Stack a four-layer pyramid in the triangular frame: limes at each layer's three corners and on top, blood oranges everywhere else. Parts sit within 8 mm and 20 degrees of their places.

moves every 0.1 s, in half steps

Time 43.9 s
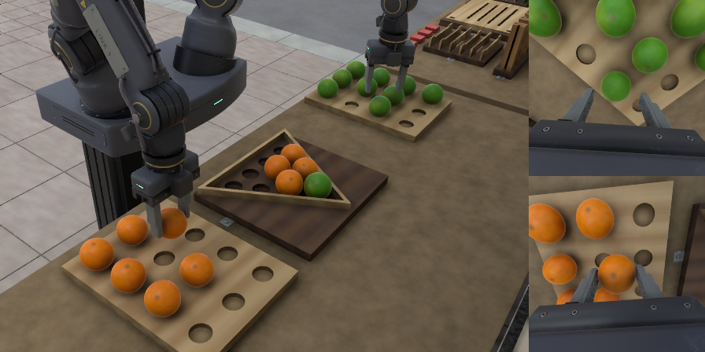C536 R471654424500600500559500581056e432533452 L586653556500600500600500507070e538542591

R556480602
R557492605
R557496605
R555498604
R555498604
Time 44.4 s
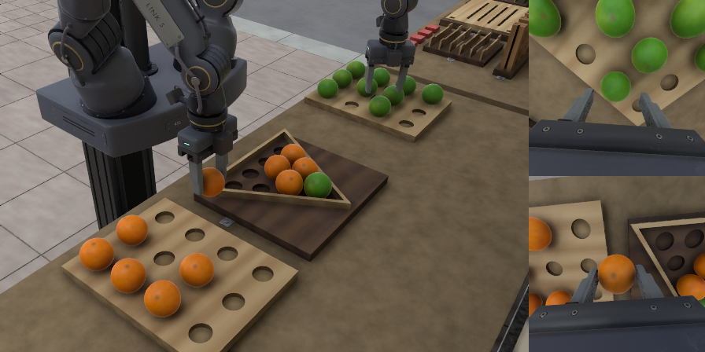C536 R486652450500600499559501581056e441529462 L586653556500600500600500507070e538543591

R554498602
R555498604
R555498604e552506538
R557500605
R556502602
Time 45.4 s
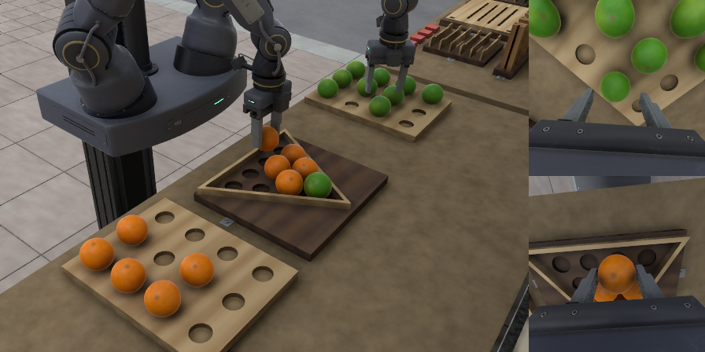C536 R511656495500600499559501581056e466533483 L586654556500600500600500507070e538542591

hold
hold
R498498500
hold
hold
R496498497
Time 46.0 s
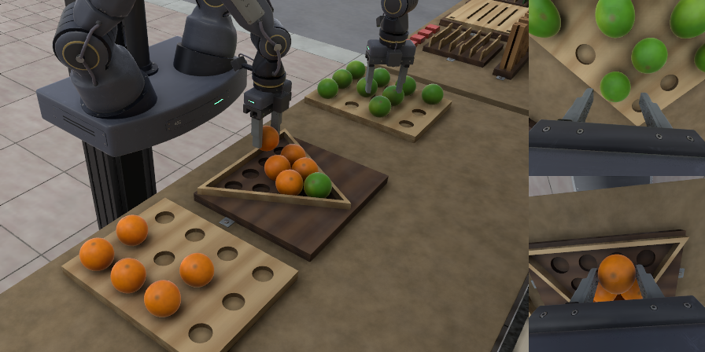C536 R511656495500600500559500581056e466533483 L586653556500600500600500507070e538542591

hold
hold
hold
R498518500 L496524497
R498536500 L494548497
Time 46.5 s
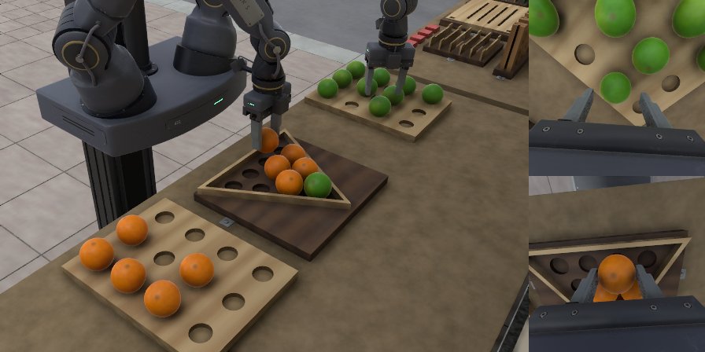C536 R510658495500600500559500581056e467534483 L585657556500600500600500507070e539543591

R500544498 L494554497
R502536498 L496544497
R500522498 L496526499
R500510498 L496514499
hold
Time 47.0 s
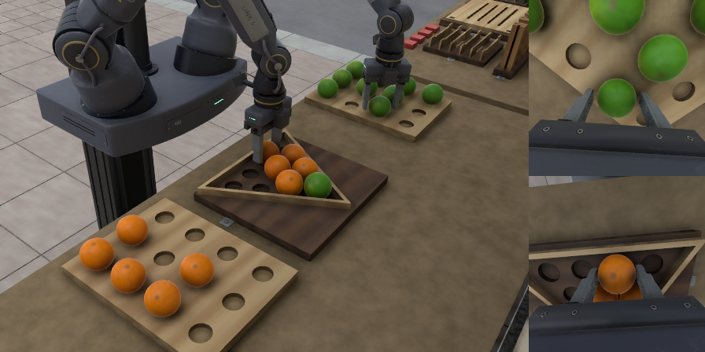C536 R511665495500600500559500581056e473539484 L585665556500600500600500507070e544548588

hold
hold
R498498500500500500514 L498498500500500500483
hold
L498498500
hold
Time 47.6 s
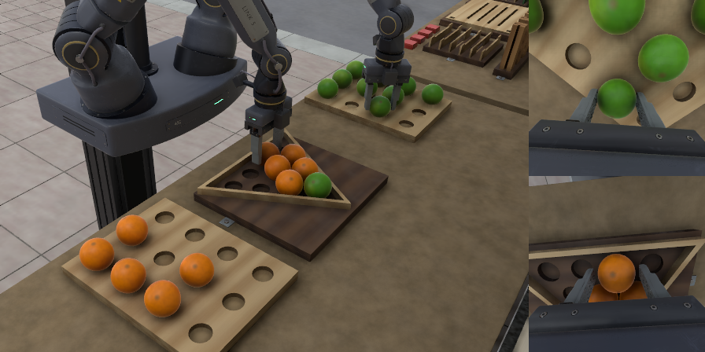C536 R512665495500600500559500581070e473539484 L585666556500600500600500507057e544548588

hold
R496500499
R496484499 L494480497
R496456499 L491450494
R491436482500494500500 L472432478
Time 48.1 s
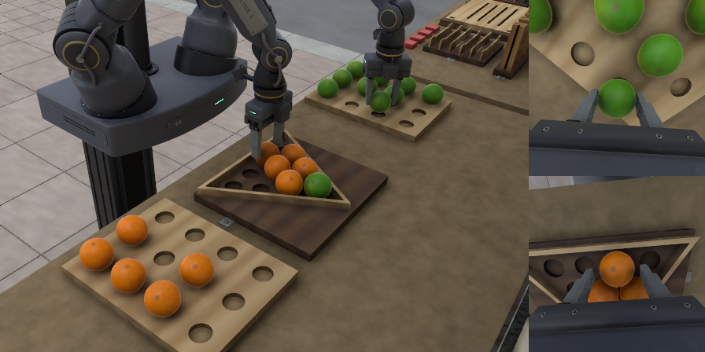C536 R511660494500600500559500581070e470536484 L584659555500600500600500507056e542546589

R481436450500484500500 L441436458
R471454417500478500500 L416454439
R466472402500474500500 L405472431
R465488398500470500500 L403488431
R465496396500470500500 L403494431
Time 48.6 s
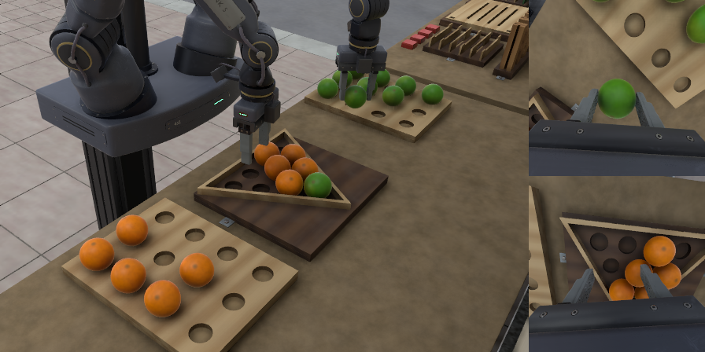C536 R504651472500600500540500592070e456531470 L563651539500600500600500507056e532536584

R463500395500470500500 L402496428
R463500393500470500500 L400498428
R465500394500470500500 L402498428
R465500394498470500500 L402498428
R465500398498470500500 L404500429
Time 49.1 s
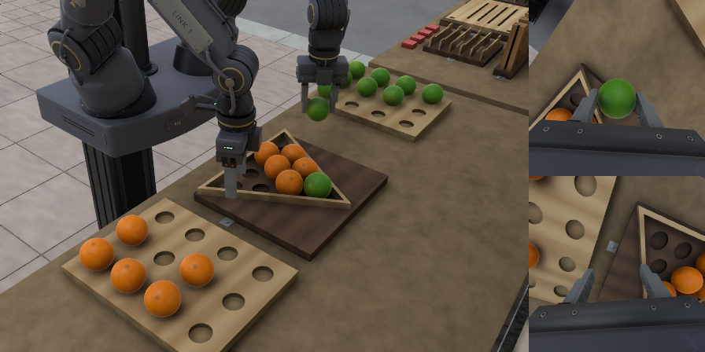C536 R495651445500600500514500599070e445534456 L538651521500600500600500507056e528533572

R463498395498470500500 L401504430
R465500396500470500500 L412512438
R465500396500470500500 L428522450
R466502398500470500500 L453522467
R467502396498470500500
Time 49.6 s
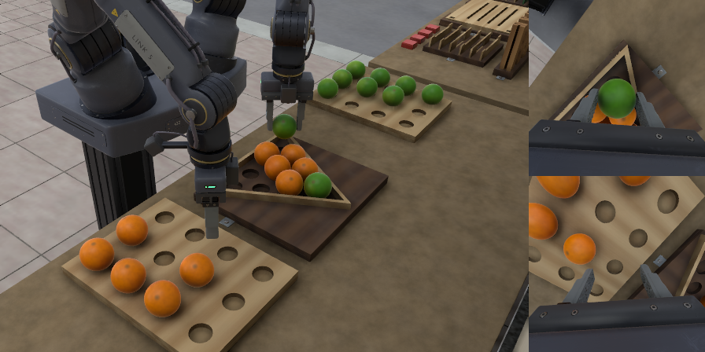C536 R487652418500600501488499599070e436539445 L520655507500600500600500507056e524534555

R469506407498474500500 L494502499
R474510424498482500500
R481510450500490502500
R492504476
R498498498498498500500
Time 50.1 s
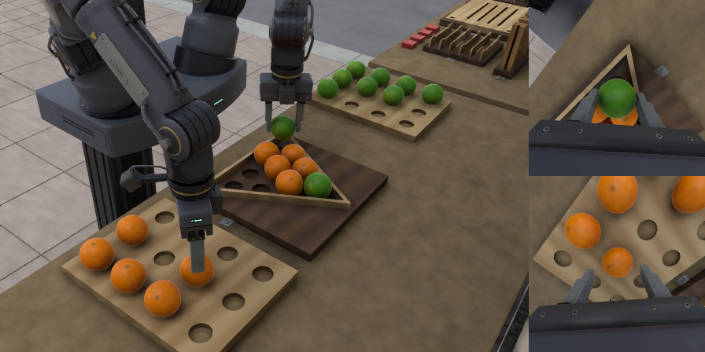C536 R482654403500600501476499597070e433544438 L520656507500600500600500507056e524534554

hold
hold
R502524502 L500518502
R501548504 L500538502e515522474
R501554504 L500544500
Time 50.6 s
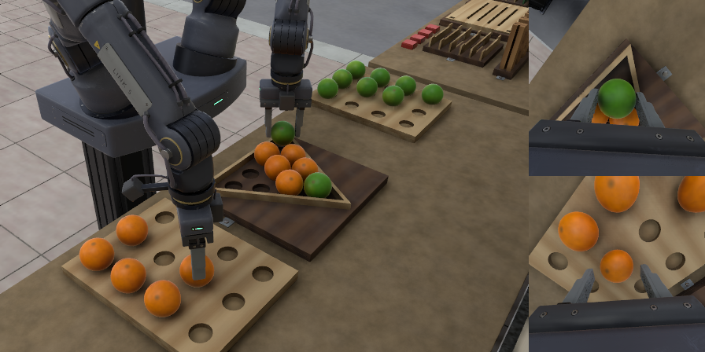C536 R482660404500600500476500597070e435546437 L520661507500600500600500507056e525536552

R499544504 L500536498
R499528504 L500522500
R499514504 L500510500
L500502502
R500500502
hold
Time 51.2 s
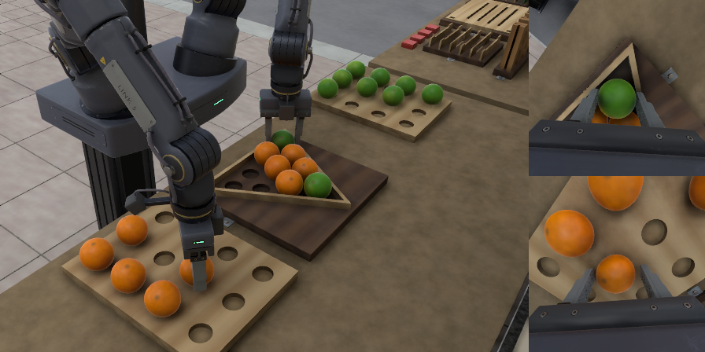C536 R482666404500600500476500597070e437550435 L520665507500600500600500507056e526540547

R500498502500500500483 L500500502498500500514
hold
hold
hold
L498498502
